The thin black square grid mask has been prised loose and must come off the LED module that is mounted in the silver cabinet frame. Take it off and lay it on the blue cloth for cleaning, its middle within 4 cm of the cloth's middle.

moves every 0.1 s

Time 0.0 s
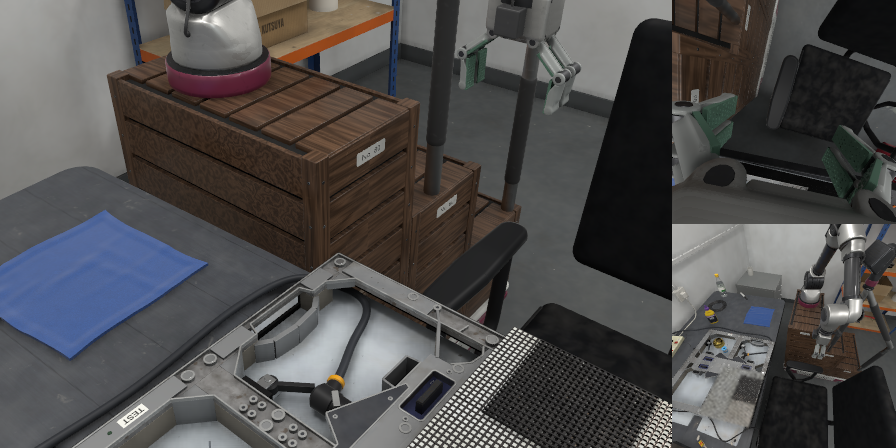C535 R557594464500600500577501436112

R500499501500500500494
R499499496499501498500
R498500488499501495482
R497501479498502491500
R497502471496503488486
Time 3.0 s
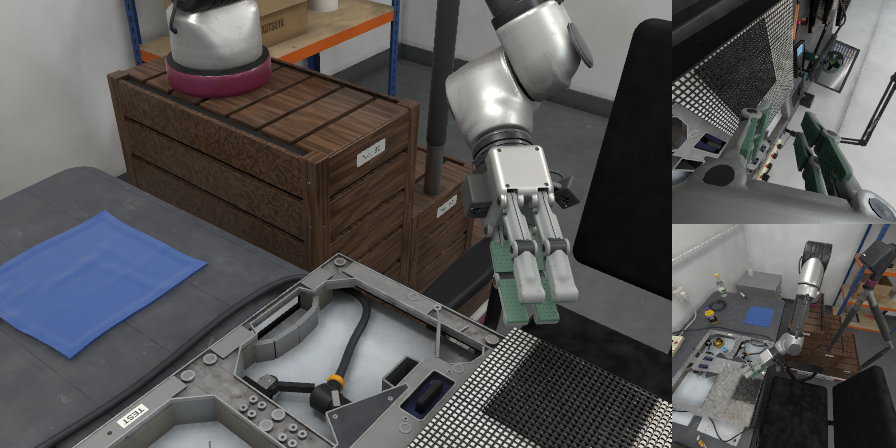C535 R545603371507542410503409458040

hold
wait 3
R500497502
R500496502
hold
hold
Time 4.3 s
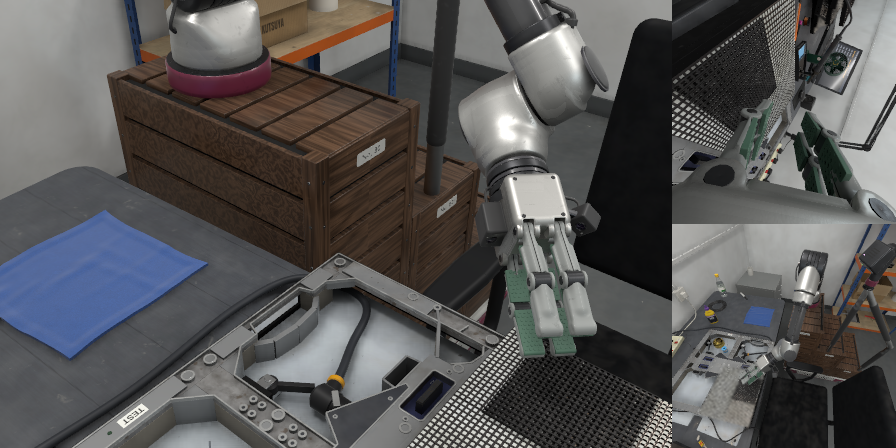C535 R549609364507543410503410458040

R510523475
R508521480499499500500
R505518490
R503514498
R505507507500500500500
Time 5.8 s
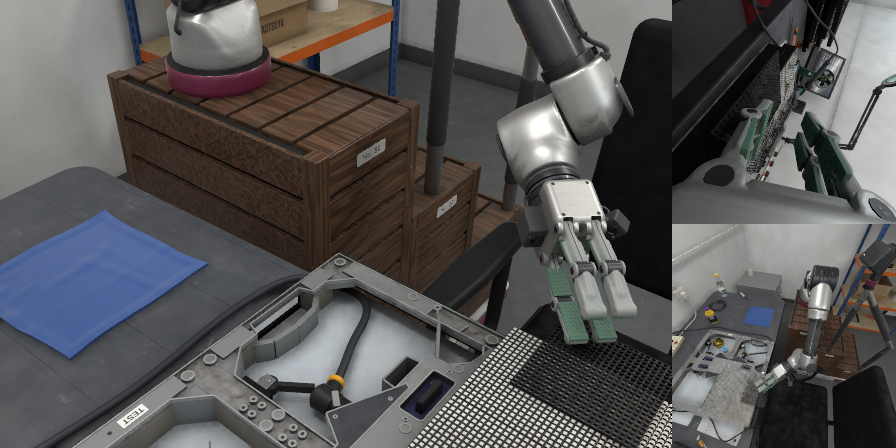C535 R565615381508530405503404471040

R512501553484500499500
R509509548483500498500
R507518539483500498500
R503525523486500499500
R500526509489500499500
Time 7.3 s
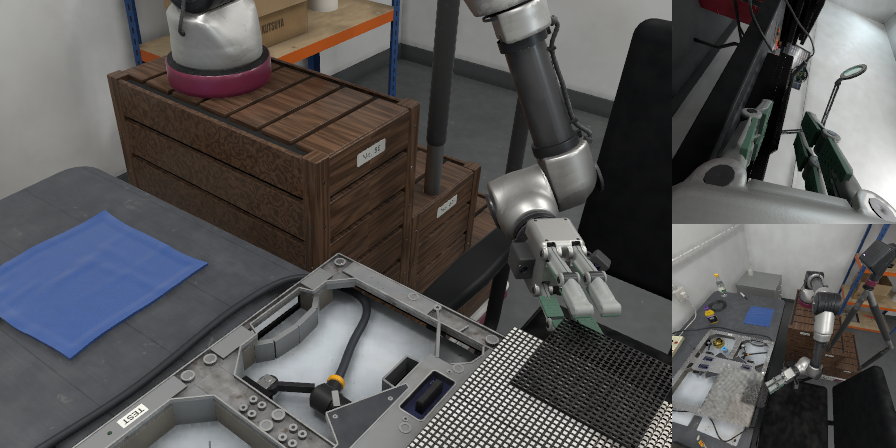C535 R567627388508500400500400500040

R498498485
R499498493
hold
hold
R500498502500500500460
hold
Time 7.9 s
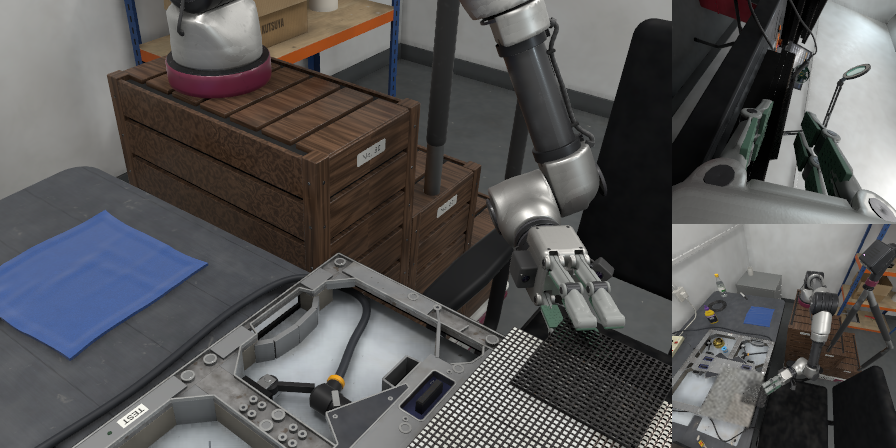C535 R566627383508501400500400499040

hold
R499498501
hold
hold
R500496501
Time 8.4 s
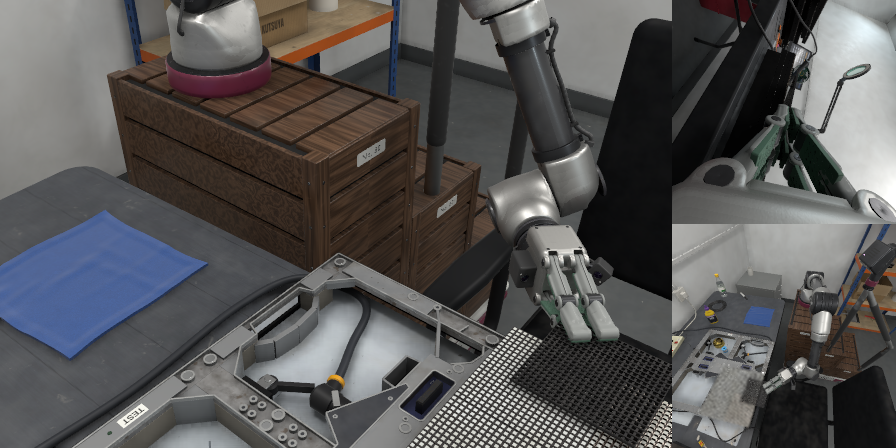C535 R566627383508501400500400499002

R500489501
R498480502
R493473503
R489472504
R491481503
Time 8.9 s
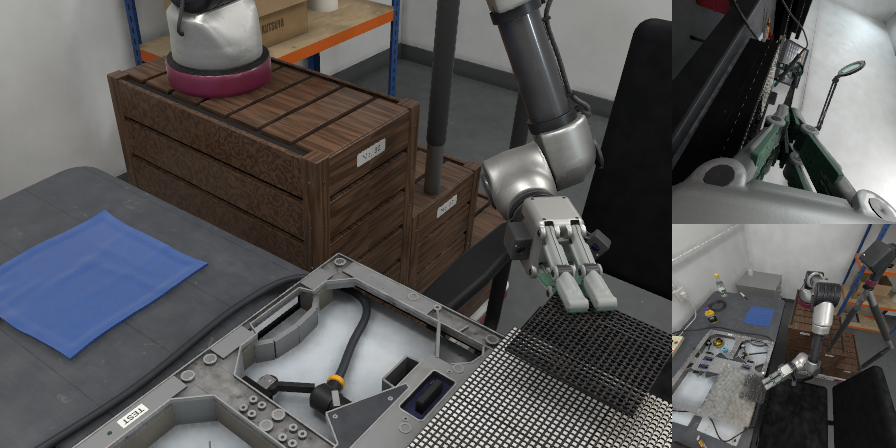C535 R563617384509501400500400499002

hold
hold
hold
R484494506500505500500
R466489511501511500500
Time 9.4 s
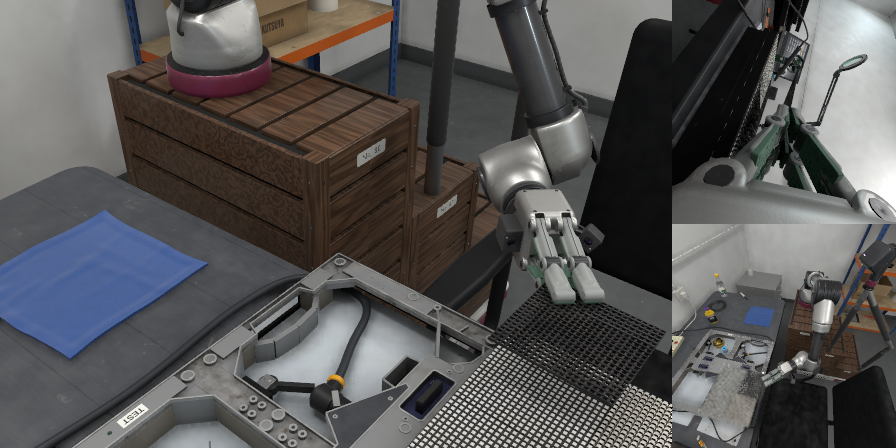C535 R558614386503501400500400499002

R454486514501515500500
R448486515501518500500
R445486516502519499500
R445488517502519499500
R444491517502520499500
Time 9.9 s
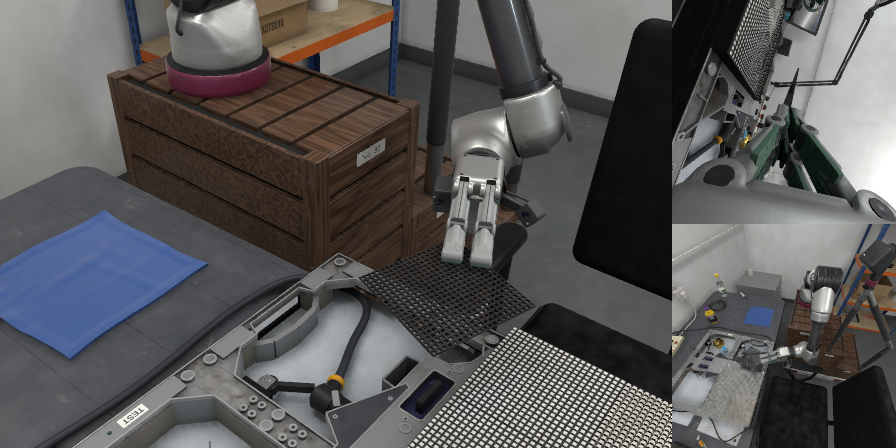C535 R530608394473505404498400495002

R443494517503521499500
R444496518503521499500
R444497518503521498500
R444498517503521498500
R444499517503521498500
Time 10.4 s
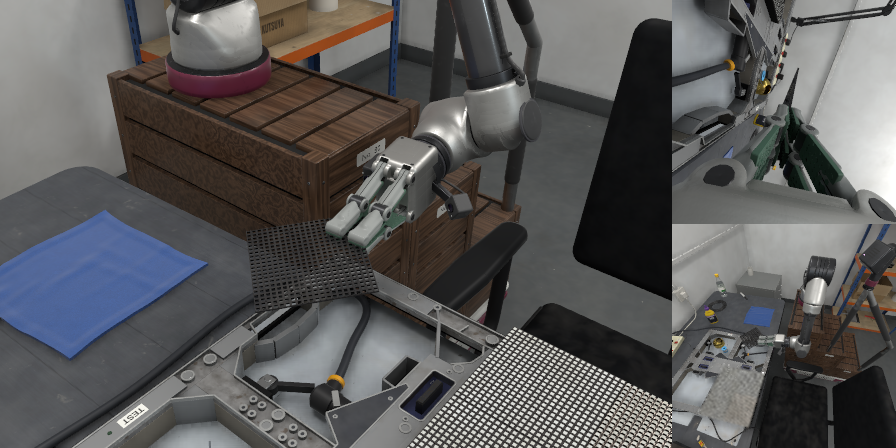C535 R503608402443511418493401491002

R445499518502520498500
R445499518502520497500
R445500518503521497500
R445501518503521497500
R446501518502520496500
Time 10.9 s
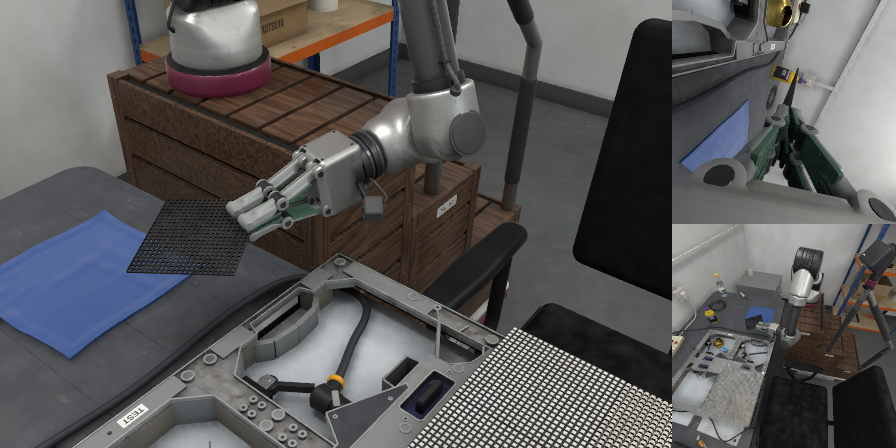C535 R470609412417519448484402490002

R445503518502520496500
R446506518502519497500
R447510518501518497500
R450515517501516496500
R452520516501514496500
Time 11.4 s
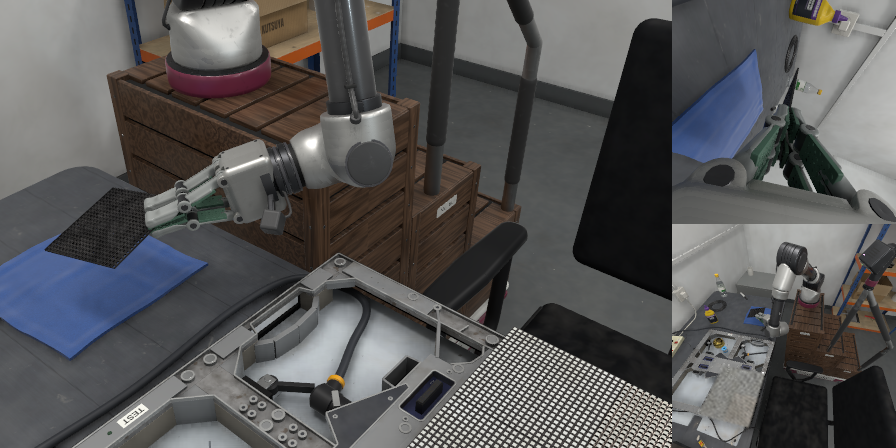C535 R445614420407525474476403494002

R454524516501513496500
R458526514500511496500
R469526511500508497500
R481525507500504498500
R492520504500502499500
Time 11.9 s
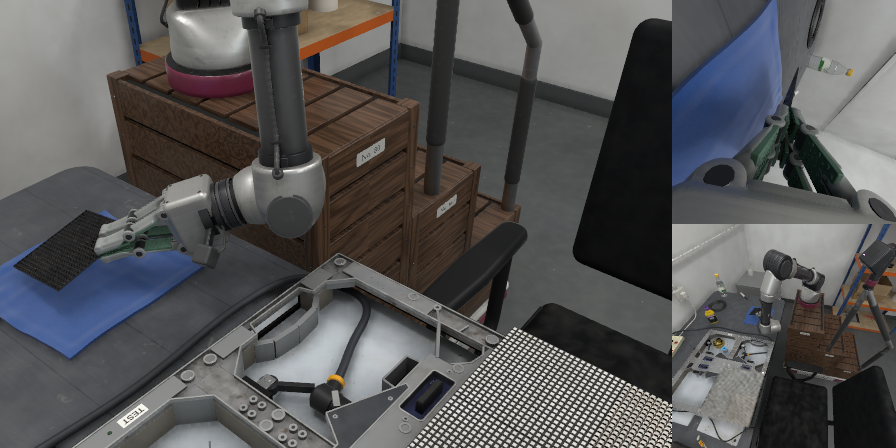C535 R426629427405530491470405498002

R498513502
R500506501
hold
hold
hold
R500498501500500500534
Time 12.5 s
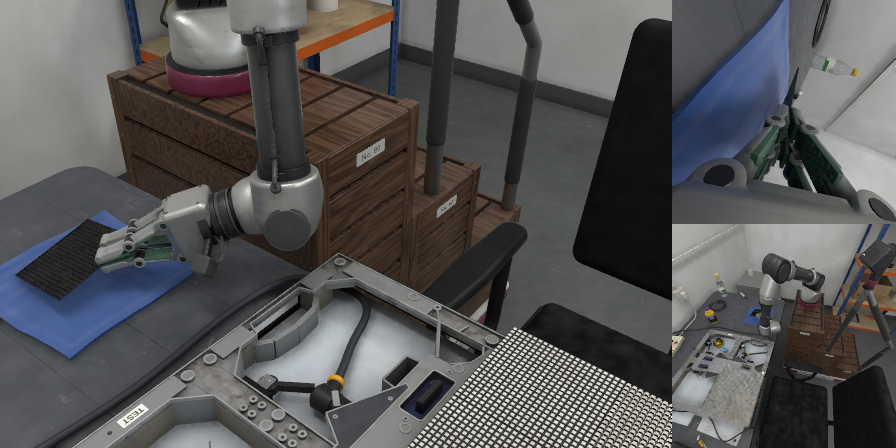C535 R425632427405531491469405498002

hold
hold
hold
hold
hold
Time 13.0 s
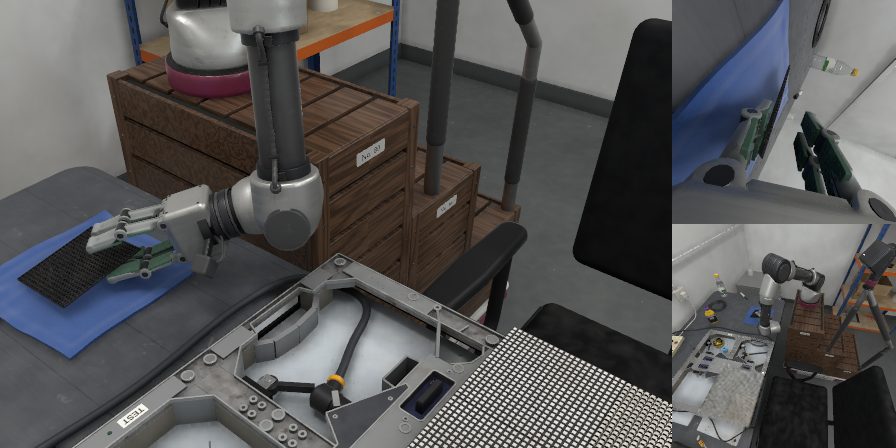C535 R425632427405531491469405498040

R504500501500500498500
R511501502501500495500
R517501503501500493500
R522501504501499491500
R524500504501500490500
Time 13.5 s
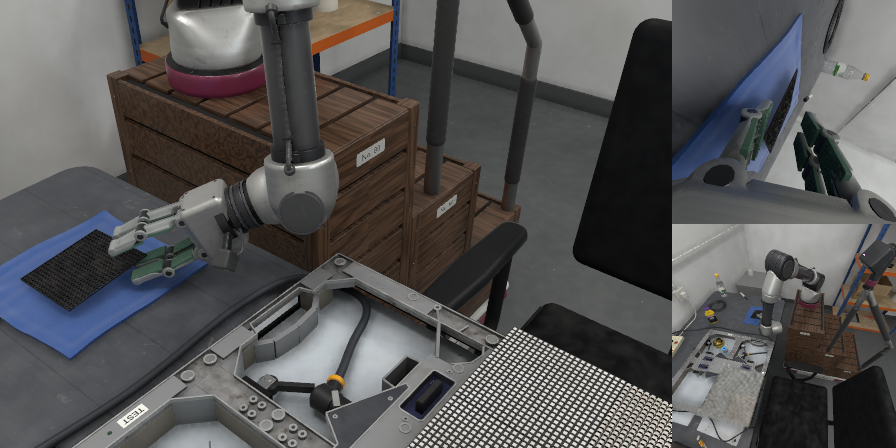C535 R434633427409542491459409496040

R525499504502500490500
R520489503501500490500
R512473502501500492500
R507459501501501493540
R505451502501501493540
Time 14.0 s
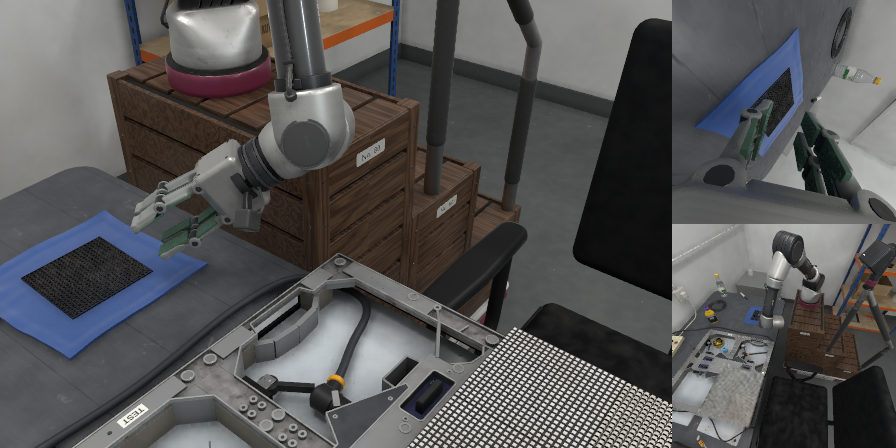C535 R442624428416554492446416495040

R505452502501501493540
R505458501501500494540
R503471501500500496540
R501486501500501499540
R500496501500501500532
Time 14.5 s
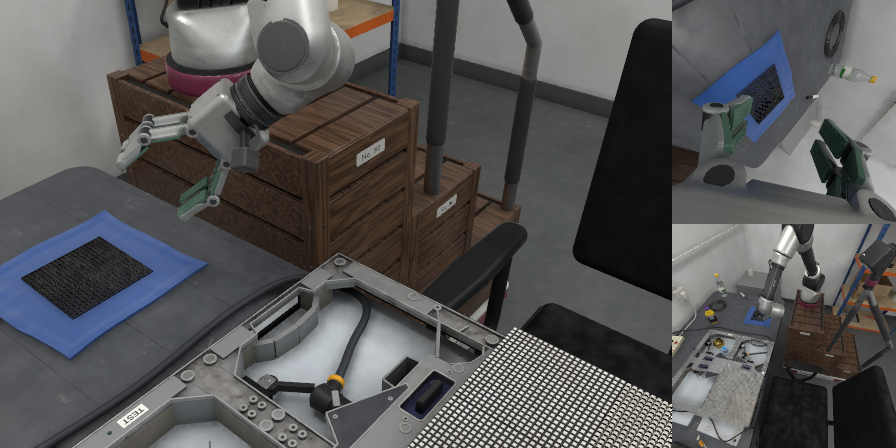C535 R444606428422562492439421494086

R500499501
hold
hold
hold
hold
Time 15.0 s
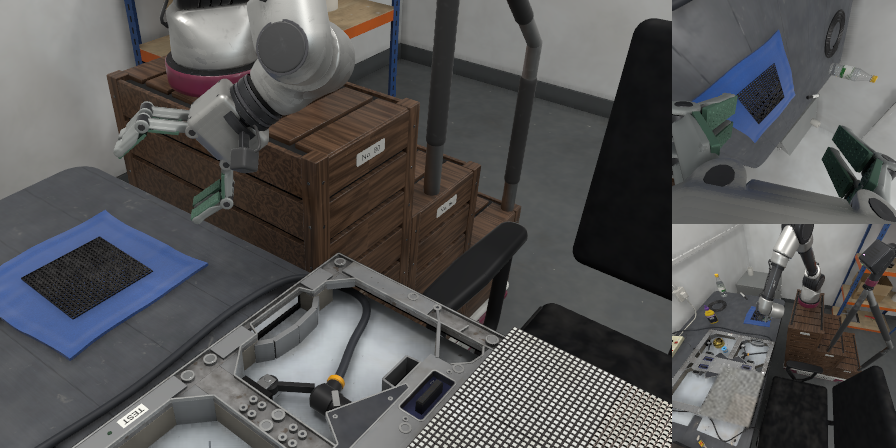C535 R444606428422562493439421494112

hold
hold
hold
hold
hold
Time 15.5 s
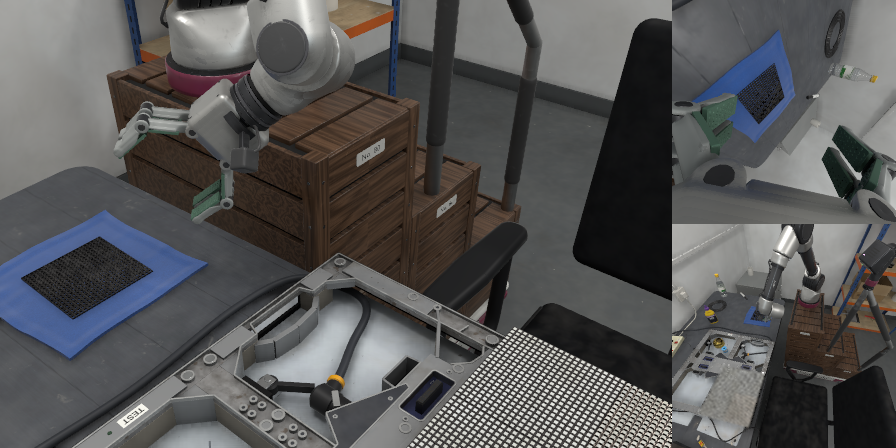C535 R444606428422562493439421494112

done
